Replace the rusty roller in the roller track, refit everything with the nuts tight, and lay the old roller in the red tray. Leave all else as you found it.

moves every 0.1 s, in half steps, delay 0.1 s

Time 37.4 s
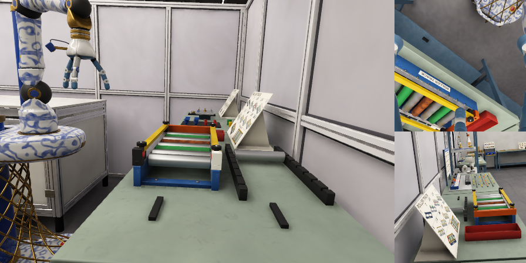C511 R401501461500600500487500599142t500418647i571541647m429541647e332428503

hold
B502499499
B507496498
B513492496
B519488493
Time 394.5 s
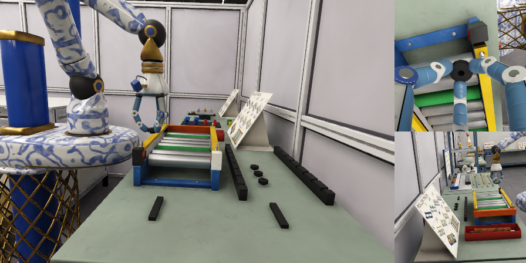C511 R467529419501600499429502570023t500481646i519510646m484509646e396430423

R468502504501484503500i494497497m505498498e468508500
R490500503e490504498
Ri493496497m506497497e501500498
Rt500506498i491495496m508496496
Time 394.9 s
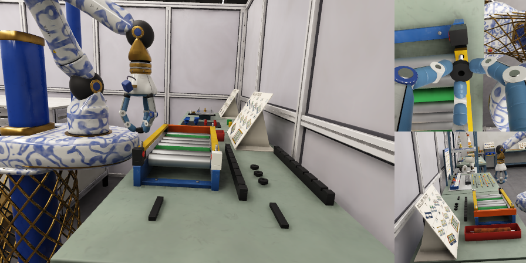C511 R461529420500600499422501563024t500480646i519510646m484509646e388431423

R500502500t500508497i489494495m510495495
R501510503i488494495m510495495
R501518503
R501522503t500507497i489494495m509495496
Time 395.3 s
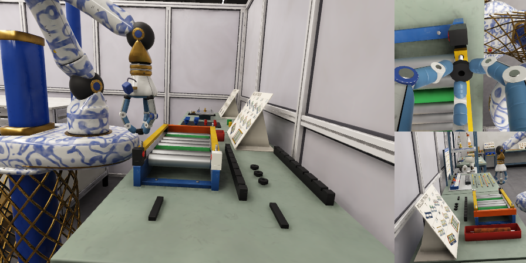C511 R461531420500600499422500563023t500481646i519510646m484509646e388431423

R501520503t500506497i490494496m509496496
R502516501i491495496m508496496
R500514500t500506498m508496497
R500512500i490495495m508496496
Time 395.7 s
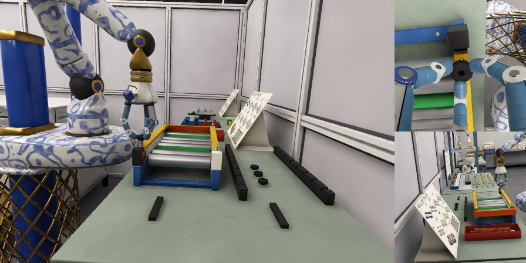C511 R461535421500600499422500563023t500481646i519510646m484509646e391431422

R500512500t500507497i488494495m510495496
R500514500i489494495
R500514500t500506497i491495496m508496496
R500508500t500505498m508497497
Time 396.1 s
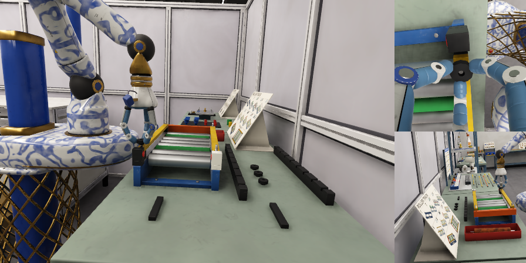C511 R461538421500600499422500563023t500481646i519511646m484509646e393431421

Ri492495497
Ri491495496
Rm509496496
R500502500500508500500m508497497
R500502500502548501500
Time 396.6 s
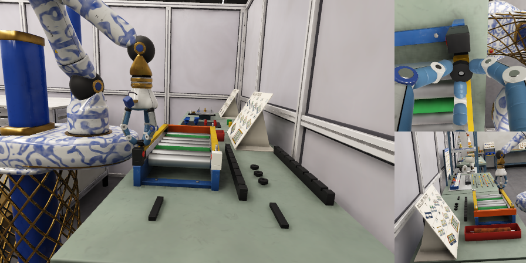C511 R461539421500600499422500563024t500481646i519511646m484509646e393431421

R498500499502592501500i492496497
R498502499500612500500
R498502499500614500500
R498502499502614501500
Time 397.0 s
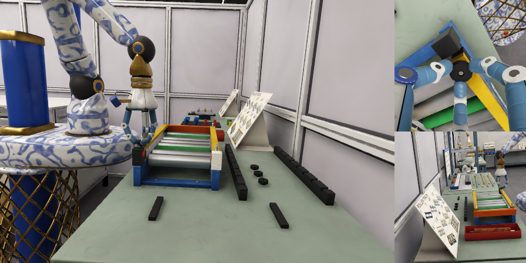C511 R461539421500600500470500595024t500480646i519510646m484509646e398426430

R497502501502616501500
R497502501500614500500
R497502501500614500500
R499502502500616500500
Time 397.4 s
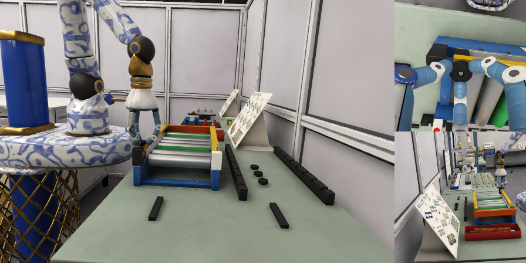C511 R461539420500600500553500585024t500480646i519510646m484509646e405421442

R499502504500616500500
R499502504501614498500
R499502502503616499500
R501502503502614501500
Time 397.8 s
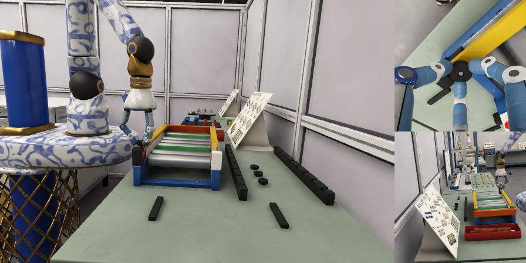C511 R461538420500600499599500514024t500480646i519510646m484509646e410419449

R501502503502616501500
R501502503501616498500e503500503
R501502503500616500500
R501502503500614500500i493497497m507497497
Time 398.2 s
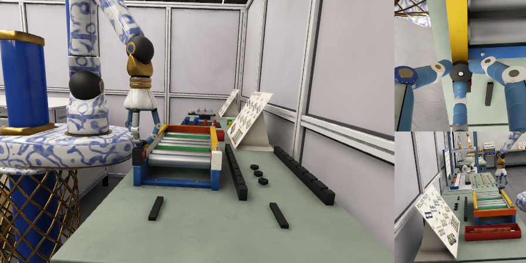C511 R461538420500600500574500433024t500480646i519510646m484509646e411419451

R504502501500616500500
R504502501501616498500t500505498
R503502499501616498500
R503502499500616500500
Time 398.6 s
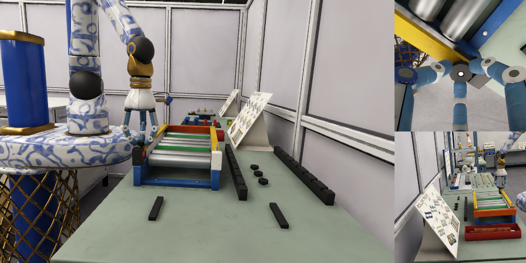C511 R461539421500600500497500400024t500480646i518510646m484509646e412419452

R503502499500616500500t500506497i492496497m508496496
R503500499500616500500t500507497m509496496
R503500499500616500500i491496497
R501502496500614500500t500509496i489495495m511495494
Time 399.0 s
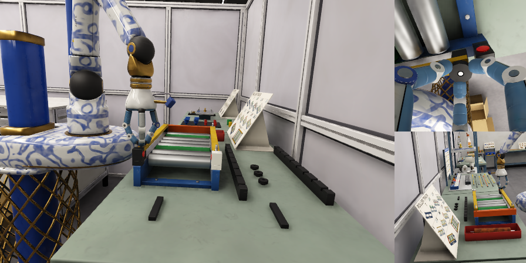C511 R461538421499600500421499439024t500480646i519510646m484509646e413419453

R501500496500606500500t500510496i488494495m512494494e498502495
R501500496500566500500i489494495
R499500497498526499500
hold
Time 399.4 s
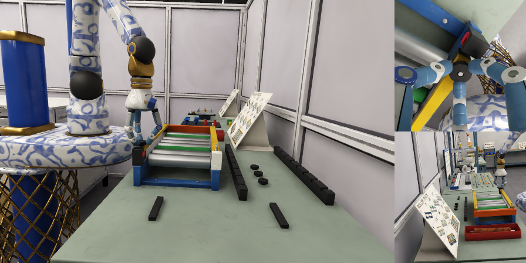C511 R461539421499600500400499505023t500480646i518510646m483508646e413419453

R499500497500500500500
Rt500507497i492496496m510497496
R499498497500498500500t500502499i497499499m503499499
Rt500499500i501500500m499500500
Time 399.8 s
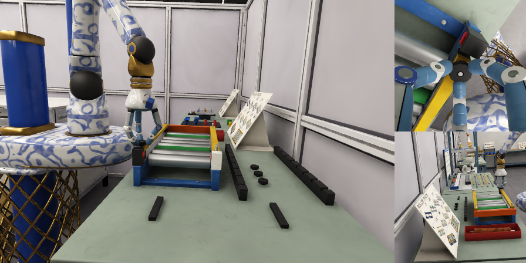C511 R461539421500600500400500508023t500480646i518510646m483508646e413419453

R499496497500498500500t500499500i501501500m499501500
R501494498500488500500t500499500i502501500m499501500
R501496498500448500500t500498500i502501500m499502500
R501498498500406500500t500495499i504503500m496504499
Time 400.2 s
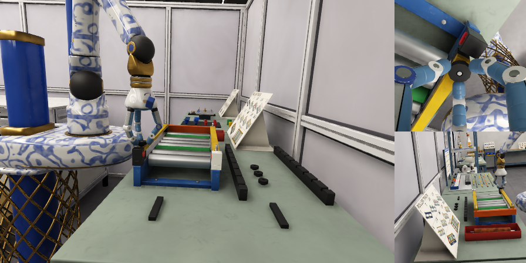C511 R461538421500600500400500504028t500478646i519511646m480509647e413419454

R500500500500388500500t500495500m495505499
R500500500500384500500i503502501m496504500
R500500500500382500500i502501501m498502501
R500500500500384500500i502501501
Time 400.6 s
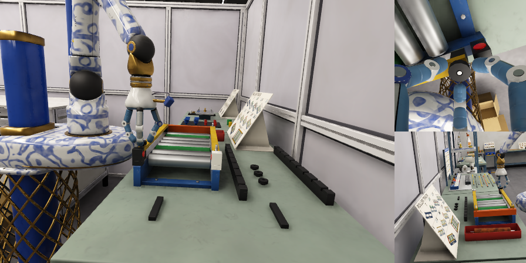C511 R461538420500600500428500431037t500473646i522513646m476513646e412419454

R500500500498384499500
R500498500498382499500t500499500e493500495
R500498500500382500500
R498500499500382500500
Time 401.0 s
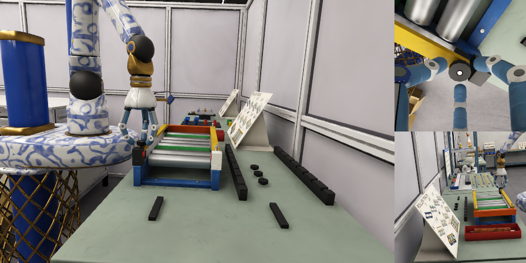C511 R461538421500600499508499400039t500473646i524514647m476514647e412419453

R500500500499384502500
R500500500499384502500
R500500500500384500500
R500500500500384500500
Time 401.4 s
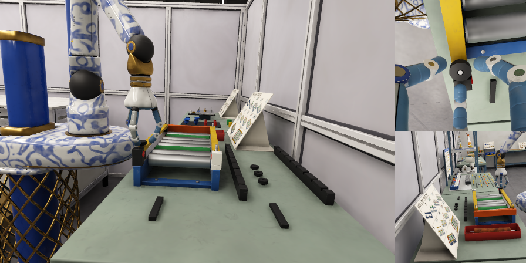C511 R461538420500600499583499444040t500472646i524514647m476514647e411419452

R500500500500382500500
R500500500500384500500e493502486
R500500500500384500500
R500498500498382499500
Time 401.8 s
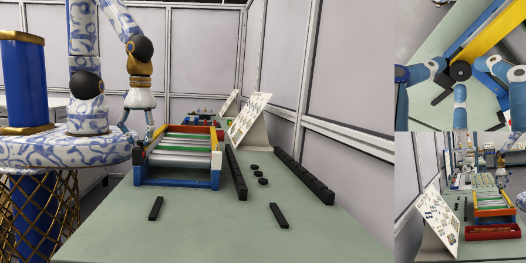C511 R461538420501600501596499529040t500472646i524514647m476514647e410419451

R502498501498384499500e489502485
R500500500497382501500
R501500498499382502500
R500500500500384500500
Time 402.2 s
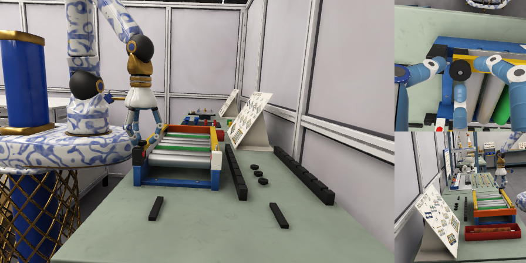C511 R461538420500600500536500593040t500472646i524514647m476514647e408419447

R500502500500384500500e472512458
R499502502500386500500
R500504500498384499500
R500504500498392499500
